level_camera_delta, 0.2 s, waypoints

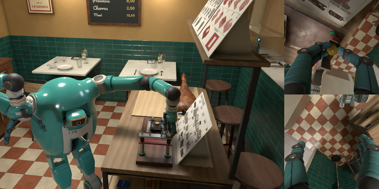R -484 573 817, 0 100 0, 72 0 69, 126, tips 0 -75 146, 12 74 147, -12 74 147. L 156 707 1029, -1 100 0, 30 0 -96, 16, tips 0 22 142, 12 -9 144, -12 -13 145. Base. Camera 1767, 1 42 91, 100 -1 0

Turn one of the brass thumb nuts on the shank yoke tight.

R500501499500500500500i500500500m500500500 L501498496499501500485t500483493i500524490m500529488 B500500500
